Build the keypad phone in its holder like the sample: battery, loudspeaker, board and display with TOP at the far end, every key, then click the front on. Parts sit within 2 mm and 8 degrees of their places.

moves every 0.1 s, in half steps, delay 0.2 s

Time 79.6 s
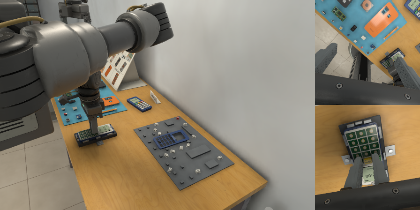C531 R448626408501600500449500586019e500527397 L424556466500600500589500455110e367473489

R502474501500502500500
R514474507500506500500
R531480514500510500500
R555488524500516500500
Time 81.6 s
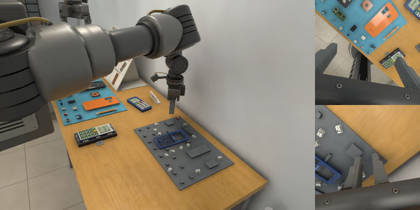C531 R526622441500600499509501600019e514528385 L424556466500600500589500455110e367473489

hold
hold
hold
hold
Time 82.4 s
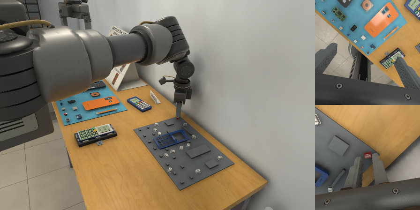C531 R532628444500600499517501599019e510536390 L424556466500600500589500455110e367473489

hold
R501500498500500500497
hold
hold
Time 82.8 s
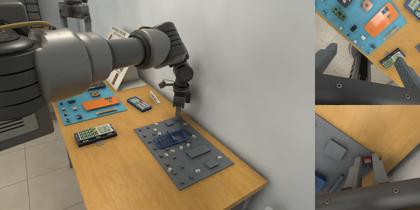C531 R531632444500600499518501598019e509539390 L424556466500600500589500455110e367473489

R500500500500500500497
hold
R500500500500500500497
hold
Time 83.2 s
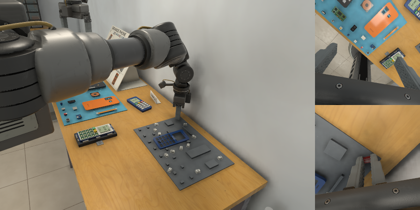C531 R532632444500600499518501598013e508539390 L424556466500600500589500455110e367473489

hold
R500498500
R500484500
R496468498
R482452491500494500500
R463448481500488500500
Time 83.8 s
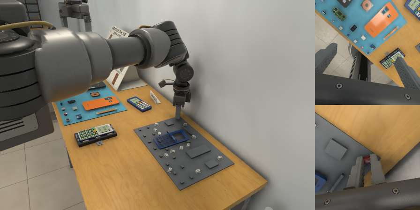C531 R532630444500600499518501598013e508538390 L424556466500600500589500455110e367473489

R439456469502480501500
R418472458500474500500
R394484448500470500500
R376490439499470502500
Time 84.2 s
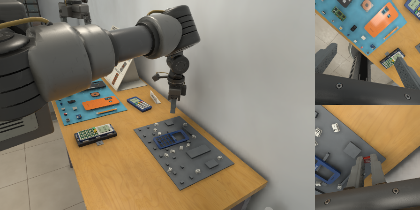C531 R523621440500600500508500600013e515528385 L424556466500600500589500455110e367473489

R365492434499470502500
R364494433499472502500
R364498433499472502500
R362504432499470502500
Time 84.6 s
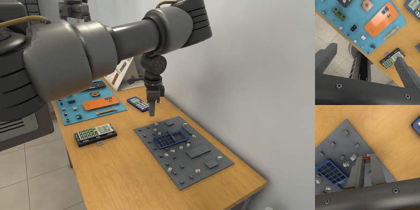C531 R499619428501600500488500599013e521522378 L424556466500600500589500455110e367473489

R364510433497470501500e464502540
R365510434497470501500
R380508441497470501500
R399508451499472502500
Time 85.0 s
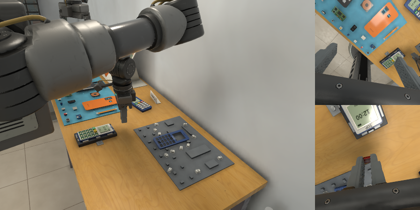C531 R472620415501600500468500595013e517521382 L425556466500600500589500455110e367473489

R425514462499476502500
R448520474500482500500
R472522484
R489522495
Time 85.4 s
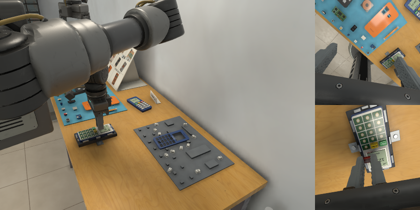C531 R454622406500600500452500587013e507524392 L424556466500600500589500455110e368473490

R498518499
R500512500
R502506501
hold
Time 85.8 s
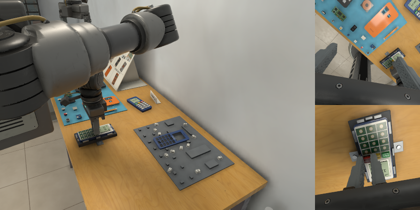C531 R451626404501600500449501586013e503528394 L424556466500600500589500455110e368473490

R500500500
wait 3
R500502500500500500506
hold
hold
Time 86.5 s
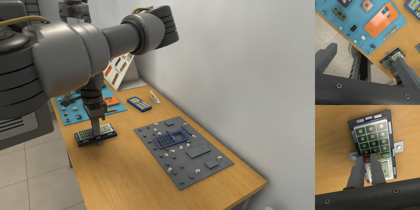C531 R451626404501600500449500586013e503529394 L424556466500600500589500455110e368473490

hold
R499498497
R499486497
R502474501500502500505
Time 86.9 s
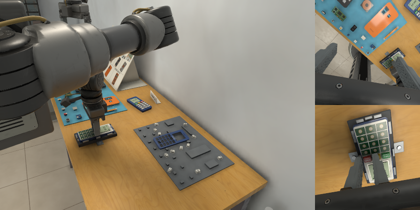C531 R451627405501600500449500586019e503529394 L424556466500600500589500455110e367473490

R517472506500512500500
R535480511500524500500
R558490518500542500500
R577494526500556500500
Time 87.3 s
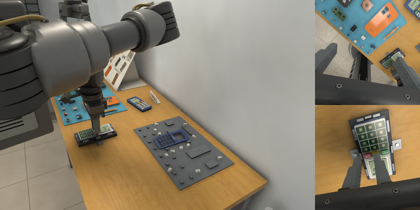C531 R452623405501600500450500587024e504525393 L424556466500600500589500455110e368473490

R600494533500564500500
R618492537500564500500
R626492539500564500500e558488440
R628492540500564500497e548490446
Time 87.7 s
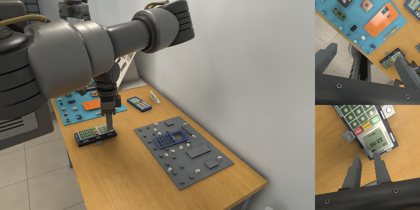C531 R466621410500600499484501599024e514524385 L424556466500600500589500455110e367473490

R625496541500564500500e535496457
R625500541501564498500
R625504541501564498500
R625506541501562498500
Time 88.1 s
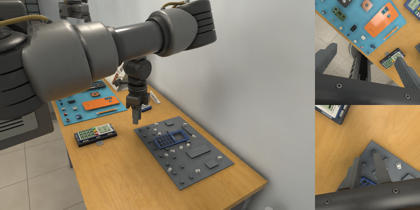C531 R491620417499600499528501596024e524523375 L424556466500600500589500455110e367473490

R625508541501562498500
R623508540501564498500
R608510535501564498500
R592516531501562498500
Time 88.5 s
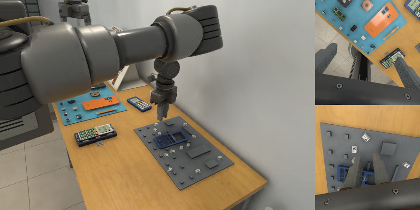C531 R516621426499600499566501575021e526525372 L424556466500600500589500455110e367473490

R569526524501552498500
R547536517501538498500
R524526510501520498500
hold
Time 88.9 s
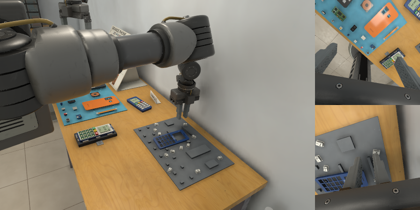C531 R536624432499600500591501541021e523532376 L424556466500600500589500455110e367473490

hold
hold
hold
R500510500500510500500
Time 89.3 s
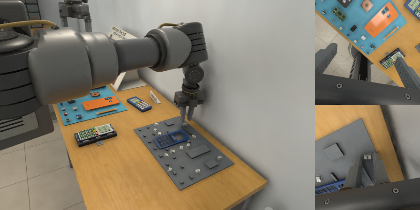C531 R539627433500600500594500533021e521535378 L424556466500600500589500455110e368473490

R501518498500520500500
R499522497
R501516498500508500500
R498512499
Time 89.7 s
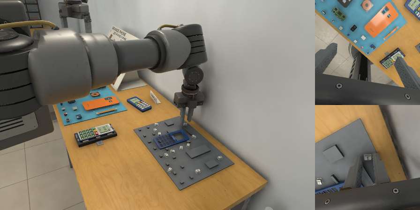C531 R539629433500600500596500527021e521537379 L424556466500600500589500455110e368473490

R498510499
hold
hold
hold
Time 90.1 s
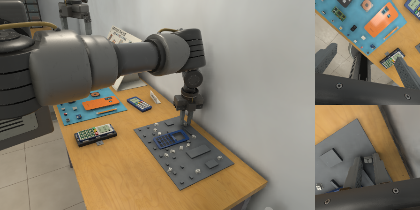C531 R539632433500600500597500524021e521539379 L424556466500600500589500455110e368473490

R500498500500500500497
hold
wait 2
R500500500500500500497
hold
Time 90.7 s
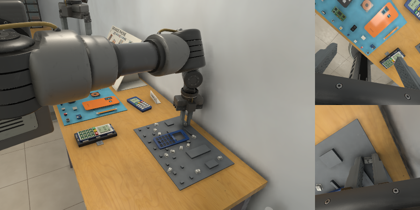C531 R539632433500600500597500524018e521539379 L424556466500600500589500455110e368473490

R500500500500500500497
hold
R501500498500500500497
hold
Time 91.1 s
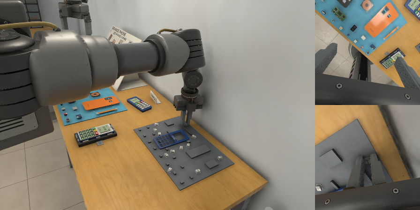C531 R539632433500600500597500524013e521539379 L424556466500600500589500455110e368473490

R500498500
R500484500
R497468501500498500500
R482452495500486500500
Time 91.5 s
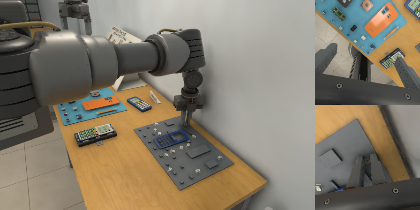C531 R539631433500600500597500524013e521539379 L424556466500600500589500455110e368473490

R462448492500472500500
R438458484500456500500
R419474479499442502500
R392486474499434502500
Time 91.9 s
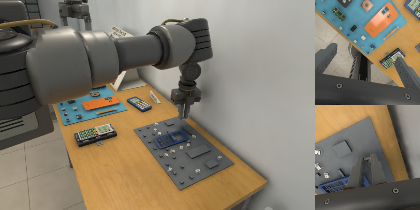C531 R534623432500600500593500536013e523532376 L424556466500600500589500455110e368473490

R374490470499432502500
R363492469500432500500
R362492468500432500500
R362496468499432502500
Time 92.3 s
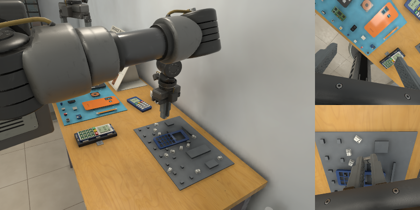C531 R512620426500600500569500573013e526526372 L424556466500600500589500455110e367473490

R362500466499434502500
R362502468499432502500
R363504469499432502500
R363508469497432501500e436498564
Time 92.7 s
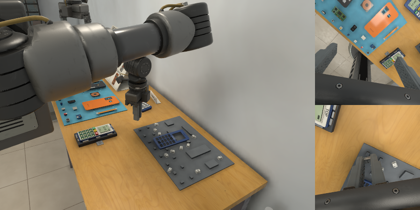C531 R485619420501600500529500596013e522524377 L424556466500600500589500455110e368473490

R366508468497434501500
R380506471500434500500
R400504476500436500500
R424512482500446500500
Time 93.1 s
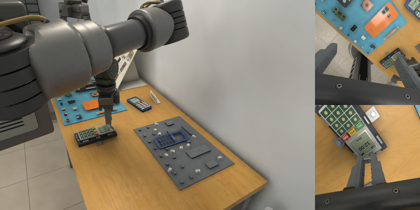C531 R458620414501600499482501598013e509524390 L424556466500600500589500455110e367473489

R446518486499460502500
R472522493499478502500
R490522497
R500518500
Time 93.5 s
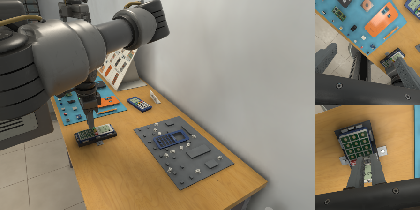C531 R444623410501600500450501587013e497526398 L424556466500600500589500455110e367473489

R500514500
hold
R500502500
hold
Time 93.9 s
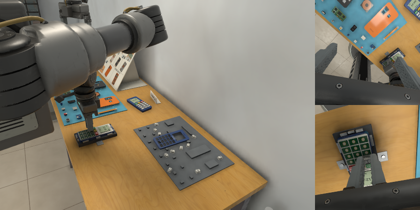C531 R444626410500600499449501586013e496529399 L424556466500600500589500455110e367473489

hold
R502500501505500494500
R502502501508500488500
R500502500508500488500
R498500499503500495500
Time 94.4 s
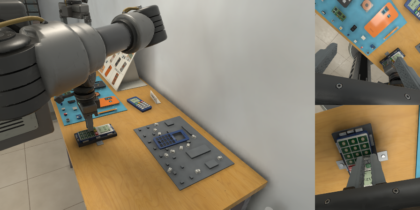C531 R444626410503600502449500586013e496529399 L425556466500600500589500455110e367473490

hold
hold
hold
hold
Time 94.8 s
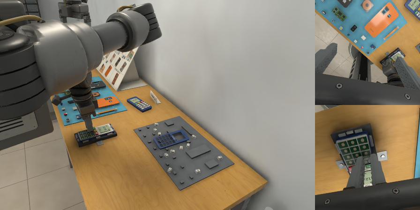C531 R444627410506600503449500586013e492528401 L424556466500600500589500455110e367473489

hold
R500500500500500500506
hold
hold
hold
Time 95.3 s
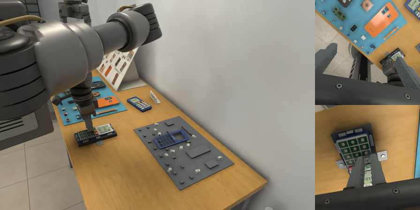C531 R444627410506600503449500586013e492528401 L424556466500600500589500455110e367473489

R498498499
R498486499
R504474497500502500504
R518472491500508500500
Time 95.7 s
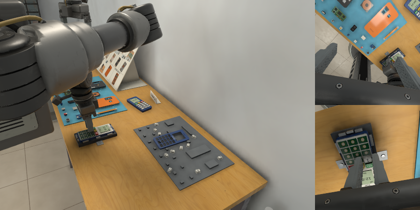C531 R444626410506600503449500586019e492528401 L424556466500600500589500455110e367473489

R535480480500518500500
R557488466501530503500
R578492457501538503500
R601494443501542503500
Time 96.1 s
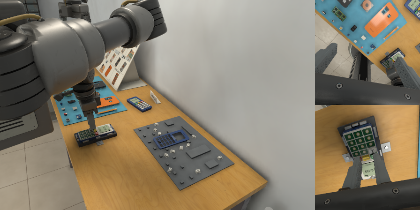C531 R448622408507600503456500590023e495525399 L424556466500600500589500455110e367473490

R618492432501544503500e611486406
R627492426501544503500e617484384
R627494426501544503497e612488368
R627500427498542504500e603496355
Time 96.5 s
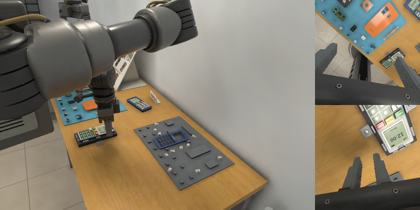C531 R469620397505600502484498599023e514523385 L424556466500600500589500455110e367473490

R627504427498544504500e590498344
R628506428499544502500e575500339
R624508428499542502500e555506344
R610512437498542504500e540504359
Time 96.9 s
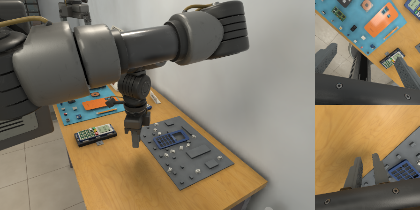C531 R494620382503600501513499599020e535521357 L424556466500600500589500455110e367473490

R591516445498542504500e523508388
R570526459499536502500
R548536471499526502500
R527526487500514500500
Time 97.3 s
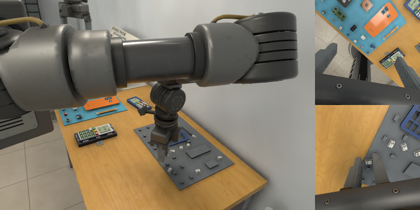C531 R514623370500600500541500591020e543522329 L425556466500600500589500455110e368473490

hold
hold
R498500499
hold
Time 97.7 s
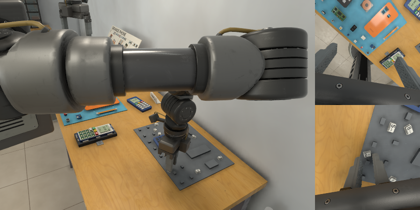C531 R519627367500600500549500587020e544526322 L425556466500600500589500455110e368473490

R500508500
R499522502500502500500
R499528502
R499522502
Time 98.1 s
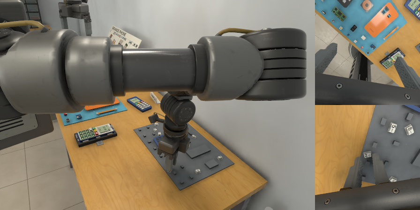C531 R519628367500600500549500587020e544527322 L424556466500600500589500455110e368473490

hold
hold
R498500499500500500497
hold
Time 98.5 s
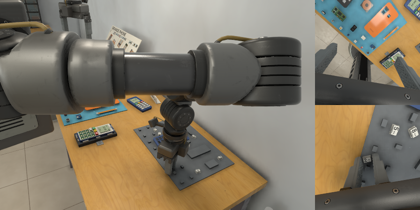C531 R519632368500600500550500587020e545530323 L424556466500600500589500455110e368473490

hold
R500500500500500500497
hold
R500500500500500500497
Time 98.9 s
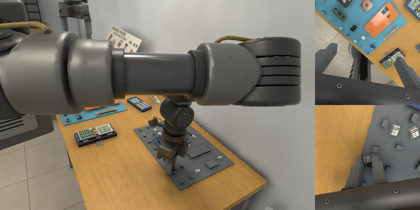C531 R519632368500600500550500587014e545530323 L424556466500600500589500455110e368473490

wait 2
R500490500
R500476500
R491460504500510500500
R476450512500526500500
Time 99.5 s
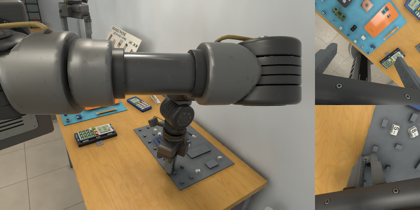C531 R519631368500600499550500587013e544530323 L424556466500600500589500455110e368473490

R456452525500546500500
R437464535500566500500e490476564
R416478547500580500500e484482593
R394486558500588500500
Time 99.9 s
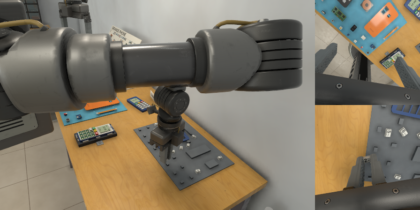C531 R513622371500600500567500574013e544524326 L424556466500600500589500455110e368473490

R380492565499588502500
R375494564499588502500
R378496564500588500500e429500644
R377500565500588500500e415504641
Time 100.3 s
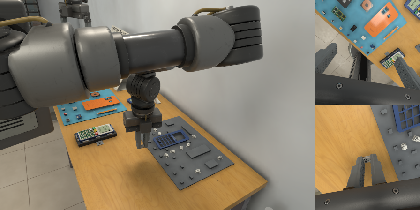C531 R492619382500600500597500525013e539522349 L424556466500600500589500455110e368473490

R376504567500588500500e409508631
R377508565500588500500e399516619
R386508561502588501500e403514599
R402506551502588501500
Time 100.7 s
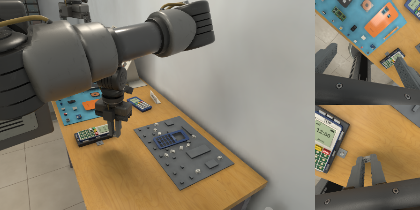C531 R468620395500600500594500466013e523523376 L424556466500600500589500455110e368473489

R423508542502580501500
R443516529500564500500
R464520518499542502500
R484522510
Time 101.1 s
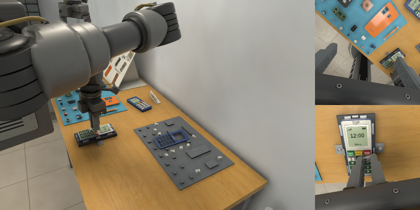C531 R451621404500600500566500425013e505526393 L424556466500600500589500455110e367473489

R496520503
R501516498
R501510498
hold
